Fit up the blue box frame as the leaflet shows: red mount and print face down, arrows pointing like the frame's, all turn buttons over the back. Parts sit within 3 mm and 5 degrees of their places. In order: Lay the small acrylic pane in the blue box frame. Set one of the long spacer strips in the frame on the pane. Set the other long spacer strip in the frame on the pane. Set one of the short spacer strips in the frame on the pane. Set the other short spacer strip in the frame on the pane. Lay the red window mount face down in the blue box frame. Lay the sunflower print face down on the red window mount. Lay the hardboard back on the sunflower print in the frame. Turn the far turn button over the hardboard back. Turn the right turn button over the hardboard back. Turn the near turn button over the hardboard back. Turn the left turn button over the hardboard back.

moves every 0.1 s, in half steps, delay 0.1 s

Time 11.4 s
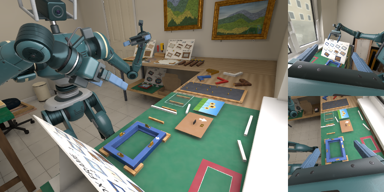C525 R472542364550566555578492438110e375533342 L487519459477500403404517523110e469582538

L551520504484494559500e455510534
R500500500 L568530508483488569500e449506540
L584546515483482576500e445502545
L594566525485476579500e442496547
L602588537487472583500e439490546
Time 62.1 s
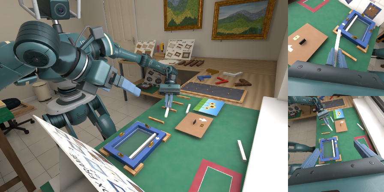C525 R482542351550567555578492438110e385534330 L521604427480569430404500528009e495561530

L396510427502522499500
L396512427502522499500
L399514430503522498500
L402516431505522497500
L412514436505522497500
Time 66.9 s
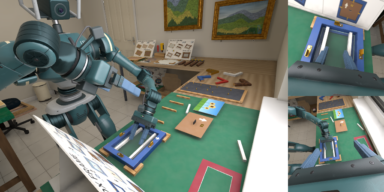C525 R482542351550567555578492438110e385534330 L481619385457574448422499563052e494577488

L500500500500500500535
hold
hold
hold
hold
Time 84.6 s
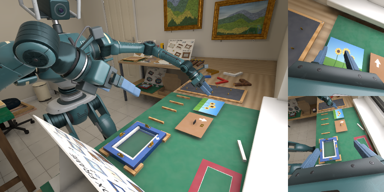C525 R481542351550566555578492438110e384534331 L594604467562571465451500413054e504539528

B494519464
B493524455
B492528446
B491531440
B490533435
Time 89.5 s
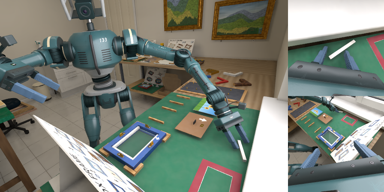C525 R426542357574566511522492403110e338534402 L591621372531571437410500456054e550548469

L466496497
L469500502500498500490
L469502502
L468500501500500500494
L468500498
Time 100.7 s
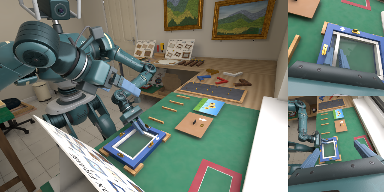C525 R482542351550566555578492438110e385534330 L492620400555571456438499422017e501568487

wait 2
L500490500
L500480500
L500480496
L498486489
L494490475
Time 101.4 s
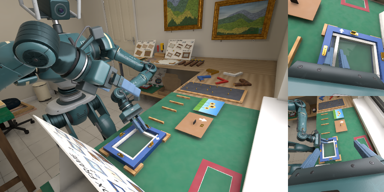C525 R482542351550566555578492438110e385534330 L491617400555571456438499422017e501567487

L492498463
L492508467
L495514480
L498518492
L501516502
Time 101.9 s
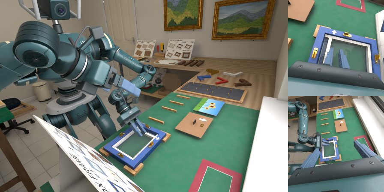C525 R482542351550567555578492438110e385534330 L490617393555571456438500422017e499569480

L505508509
L512502516
L515500517
L512500516
L509500511
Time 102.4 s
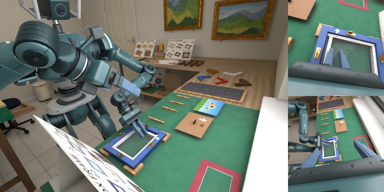C525 R482542351550566555578492438110e385534330 L492619395555571456438499422017e500569483

L506500506
hold
hold
hold
L498500497
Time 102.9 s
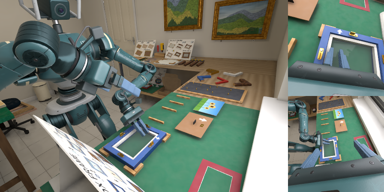C525 R481542351550566555578492438110e385534330 L493619397555571455437499422017e501568485

L497500495
L497500495
hold
hold
hold
L498486501
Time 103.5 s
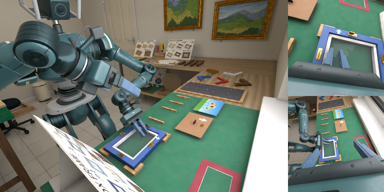C525 R482542351550566555578492438110e385534330 L493619396555571456438499422017e500568484

L501470502500500500503
L511456503500498500500
L528452504500496500507
L562456509499490498500
L594466516499486498506
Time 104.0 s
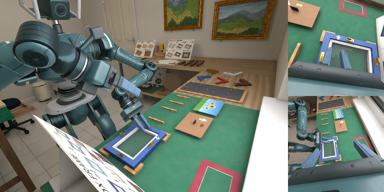C525 R481542351550566555578492438110e385534330 L496610397556571456439499421027e503565485

L615474520500486500500
L624480523500488500505
L625486525499486498500
L626488527499486498505
L626496527500486500500e509472523
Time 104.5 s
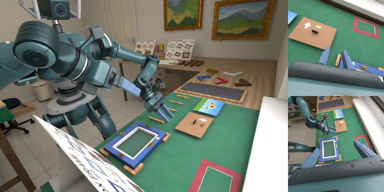C525 R482542351550566555578492438110e385534330 L526603402562570464450499414038e508556495

L626500527500486500506
L626508527500486500500
L623512526500484500503
L609518523500484500500
L590522518500484500500
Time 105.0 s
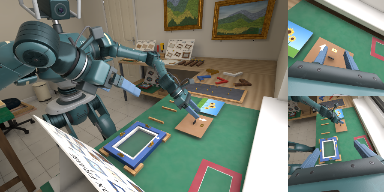C525 R482542351550567555578492438110e385534330 L558604409565570472461499408052e509551497

L566520512502486499500
L541516506502490499500
L519510500
L504504500
hold
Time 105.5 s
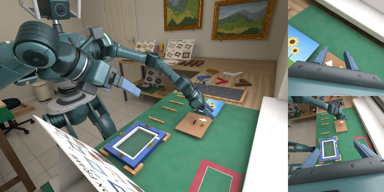C525 R482542351550567555578492438110e385534330 L578609413568571480472500404052e509552490

hold
B500500499
B500501490
B500501475
B500501459
B500501446
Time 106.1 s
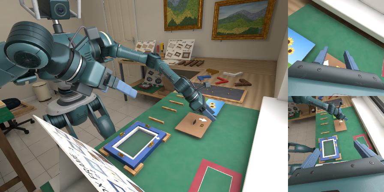C525 R478542349552567553576492435110e381534331 L576609407567570478469500405052e510552486

B500501437
B500501435
B500501439
B500501446
B500501459
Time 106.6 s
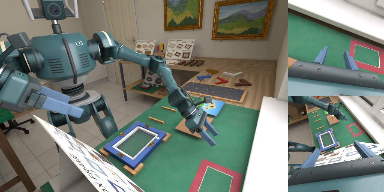C525 R454542333562566542561492421110e352534337 L562609370562570465450500413052e514552458

B500501475
hold
hold
hold
hold
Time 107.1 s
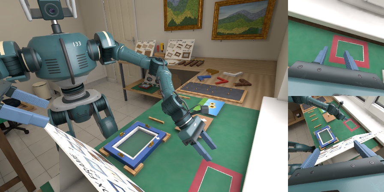C525 R441542327566566535552492415110e343534340 L552609353558570458441500419052e514552448

hold
hold
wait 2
L509508495
L519516489
L529524482
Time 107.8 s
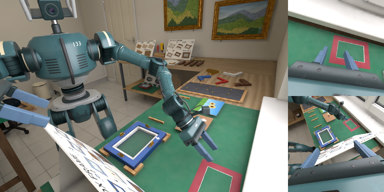C525 R441542327566567535552492415110e343534340 L554610352557570458441500419052e513553447

L533528478500498500496
L529528482
L519526489500500500488
L509524495
L501522497
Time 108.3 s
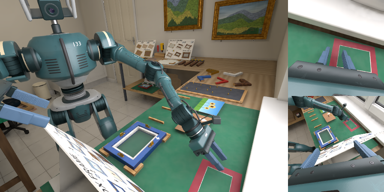C525 R441542327566567535552492415110e343534340 L561617348558571459442500419039e508555439

L500514500
hold
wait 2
L500502500
L500504500
L500506500
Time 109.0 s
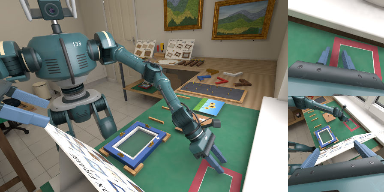C525 R441542327566566535552492415110e343534340 L561620348558571459442500419039e506557437

L500508500
L500508500
L500506500
L500500500
hold
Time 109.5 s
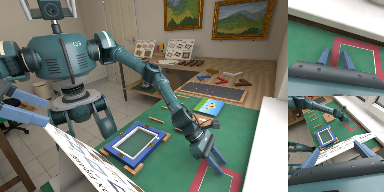C525 R441542327566566535552492415110e343534340 L561621348558570459442500419039e505557437

hold
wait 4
L500502500500500500497
hold
L500502500500500500497
hold
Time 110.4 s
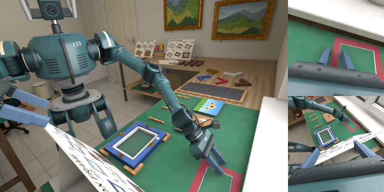C525 R441542327566566535552492415110e343534340 L561621348558571459442500419034e505557437

L499502498500500500497
hold
L500502500500500500497
hold
L502502499500500500497
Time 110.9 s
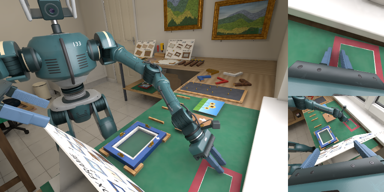C525 R441542327566566535552492415110e343534340 L560621348558570459442500418028e505557437

hold
L500502500500500500497
hold
L500502500500500500497
L500502500500500500497
L500502500500500500497
L500502500500500500497
L500502500500500500497
L501500502501500502497
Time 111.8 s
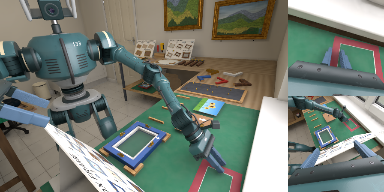C525 R441542327566566535552492415110e343534340 L561621347558570459442500418025e505557437

L496496505501500502497
L489490509500500500497
L482488516500500500497
L476486522500500500497
L474480523500500500497
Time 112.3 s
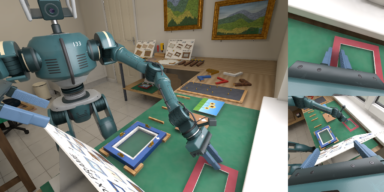C525 R441542327566566535552492415110e343534340 L557619350558571459442500418025e508557441

L473472521498500501497
L473458521500500500497
L474446523500500500497
L473442521
L475446520500500500497
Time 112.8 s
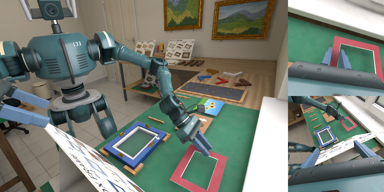C525 R441542327566566535552492415110e343534340 L550608357558570459442500418025e514553451

L483458515501500502497
L489474509501500502497
L493488504
hold
hold
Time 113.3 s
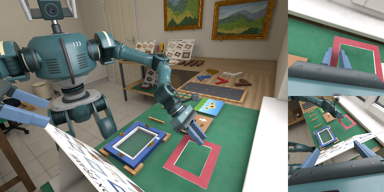C525 R441542327566566535552492415110e343534340 L546600359558571459442500419025e517550456

hold
L500500500500500500497 B500500504
L500500500500500500497 B500500516
L502500499500500500497 B500500533
L503500501500500500497 B500500548
B500500558
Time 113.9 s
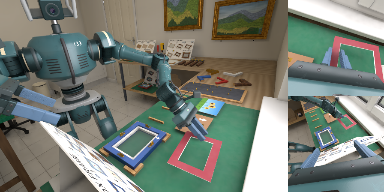C525 R445542329565566537555492417110e349534338 L549600364559571461445500417025e517550462

B500500564
B500500564
B500500559
B500500549
B500500537
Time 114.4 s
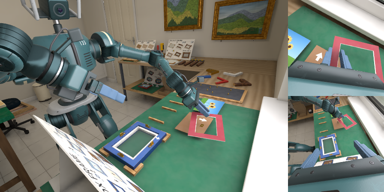C525 R473542345555567551573493432110e378534332 L567600403566571475465500406025e513549492

B500500520
hold
hold
L500500500500500500497
L500500500500500500497
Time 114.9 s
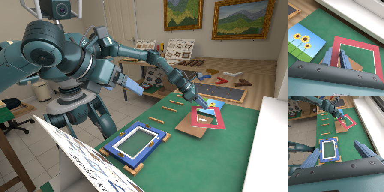C525 R483542353550567556579492439110e387534331 L571600420568571482474500403025e510550500

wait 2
L500500500500500500497
L500500500500500500497
L500500500500500500497
L500500500500500500497
L500500500500500500497
L500500500500500500497
L500500500500500500497
L500500500500500500497
L500500500500500500497
L500500500500500500497
R501500502499500498494 L500498500500500500497
R509504506491502494500 L500484500500500500497
R520508514481506488481 L499470498
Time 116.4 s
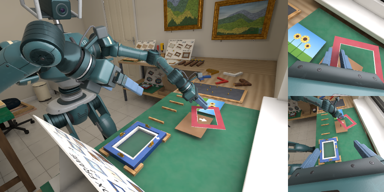C525 R483542353550566555579492439110e386534331 L571600420568571482474500403025e510550500

R532516525470510485500 L492464486497504507500
R542520535459514483481 L482464471494510518500
R549522543455512483500 L466466448494516532500
R552522548454512486481 L449466428494522544500
R552526548455512487500 L444454422497526549497
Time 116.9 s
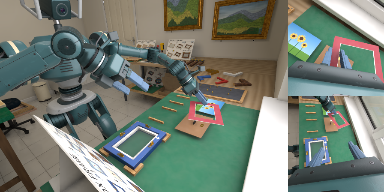C525 R493547361563572528570462439076e388532331 L566591413557578475468493406025e511545498

R552526551454510490481 L443440429502526550497
R552524551454510493500 L444438445509524546497
R551522549455512495481 L450450463514522538497
R549520550453514496500 L459468478514518527497
R548518548452514498491 L469482488510512517500
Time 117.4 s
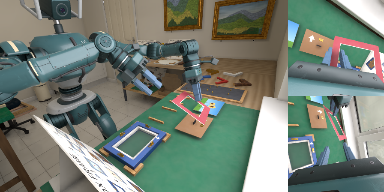C525 R507554375570571490560434456040e407527340 L551577396512595471453480414025e511536478

R546514545453514503500 L485494498507506508500
R540512539452514506500
R528508530462510507500
R516504518475508506500 L502500499
R507502508
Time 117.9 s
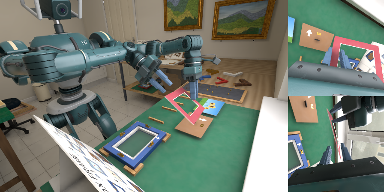C525 R519558386565560453559421480031e428522361 L547575395503597476449481416025e510534473

hold
R500500500500500500500
hold
hold
hold
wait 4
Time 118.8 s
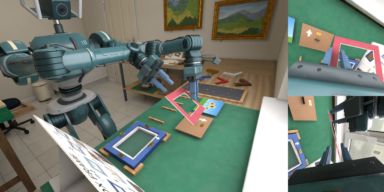C525 R520558387563559449559421483031e430521364 L547575395503597476449481416025e510534473

R499502498
hold
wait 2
R510510489500502500500
R519518481
R523520479500502500500
